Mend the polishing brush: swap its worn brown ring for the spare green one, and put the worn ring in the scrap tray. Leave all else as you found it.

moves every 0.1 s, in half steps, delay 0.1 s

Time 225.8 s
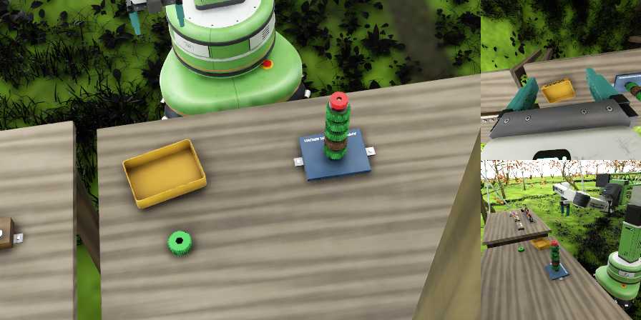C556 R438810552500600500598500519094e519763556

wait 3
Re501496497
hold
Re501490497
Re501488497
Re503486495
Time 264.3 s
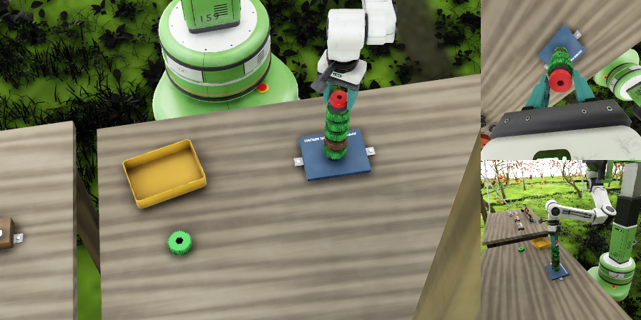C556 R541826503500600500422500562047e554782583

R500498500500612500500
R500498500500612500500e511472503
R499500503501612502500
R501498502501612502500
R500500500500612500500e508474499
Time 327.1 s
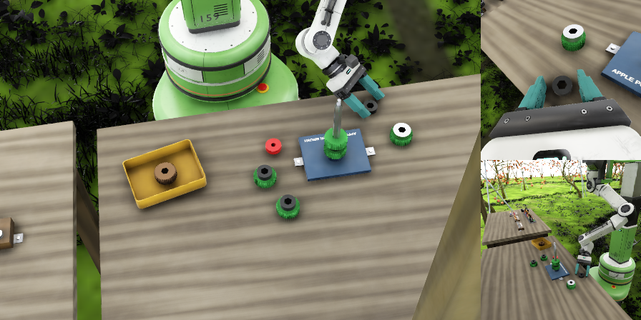C556 R569878539567557453443500418062e555782618

hold
hold
hold
hold
hold
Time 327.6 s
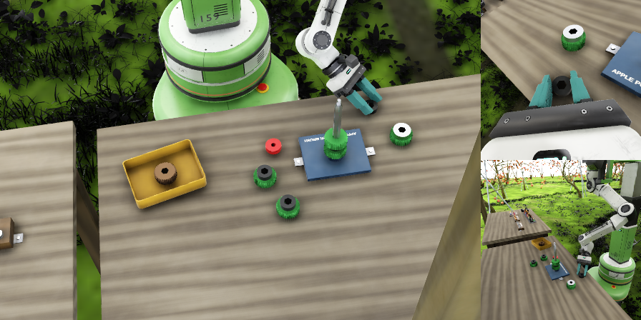C556 R569878539567557453443500418037e555782618

R500490500500500500493
R500470500500500500504
R497440497
R495414491
R488402481502502499500
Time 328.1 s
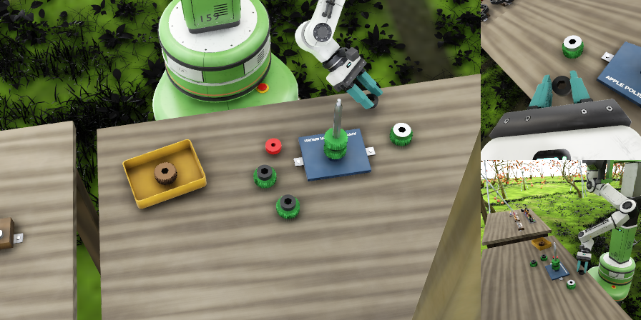C556 R568866538567557453443500418037e558774619

R477400468500504500500
R469404455500506500500
R467406450500506500500
R467408450500506500500e507468483
R467408450500506500500e501490497
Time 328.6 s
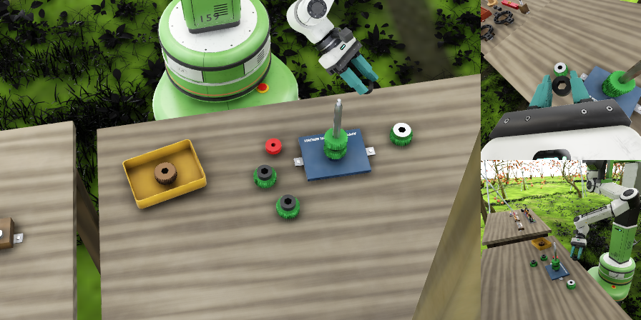C556 R560840527564558450439500421037e562759613

R466410448499508498500e499502498
R463414443499508498500e501500479
R457422438498508501500e500512468
R453430431498510501500e500514454
R455446433500512500500e495528451
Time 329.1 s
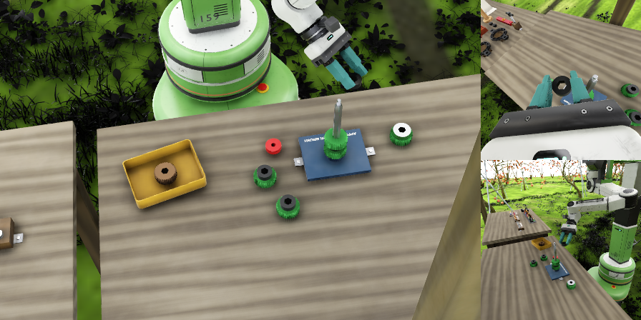C556 R549818511561558445433500426037e562761607

R460470440500510500500e495530453
R471496457500508500500e494524462
R484518476e497518478
R495524491
R497516499
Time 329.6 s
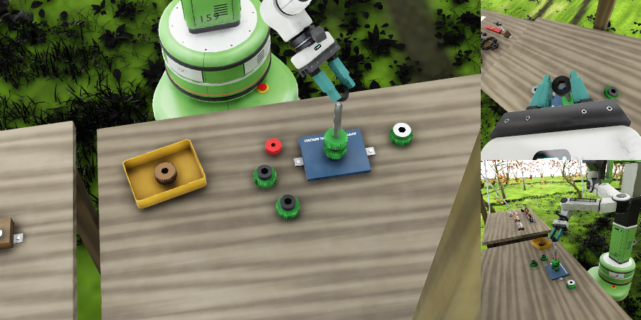C556 R543818501557558442429500430037e561767599

hold
hold
hold
R500506500
R500514500
R500520500
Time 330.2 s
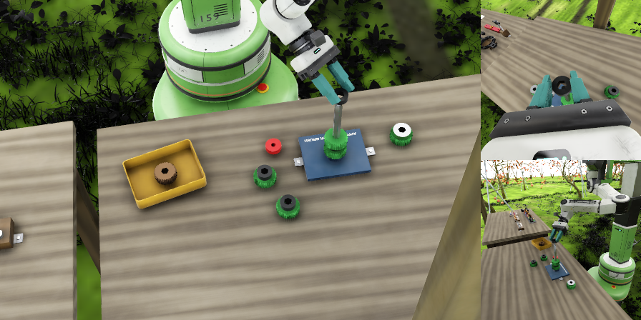C556 R543820501557558442429500430037e560768599

R500520500
R500520500
R498520501
R498520501
R500522500
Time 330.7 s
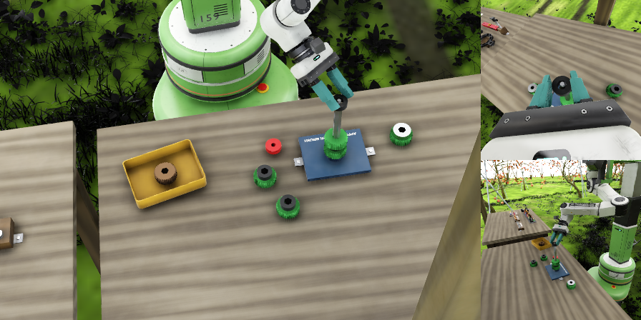C556 R543825501557558442429500430037e560771599

R501540502500500500500
R501560502
R501578502
R501588502
R501584502
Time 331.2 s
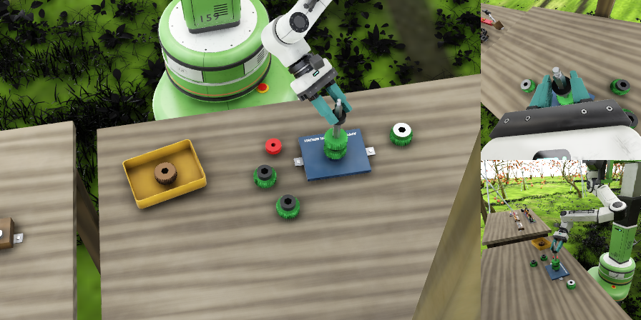C556 R543842501557557441428500430037e557780598

R501572502
R501552502e486532502
R501534502500500500540
R501516502500500500540
R501506502502500499540
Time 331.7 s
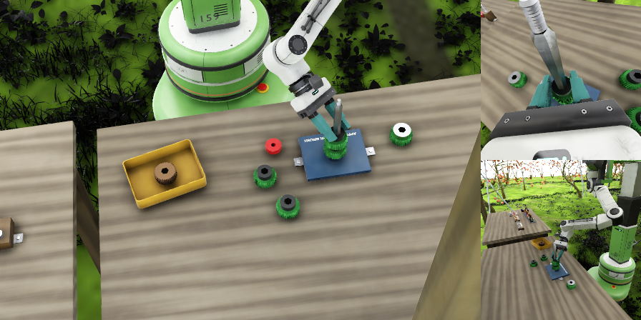C556 R543855501557557441428500430037e554787598

R501502502502500499540
R500498500500500500537
hold
hold
hold
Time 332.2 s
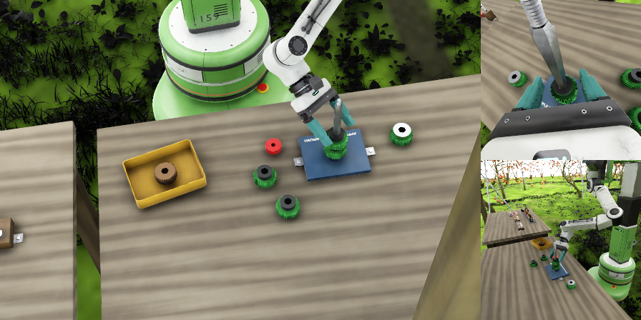C556 R543855501557557441428500430079e554787598

hold
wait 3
R484498516
R465500534
R442502548
R423506548500504500500
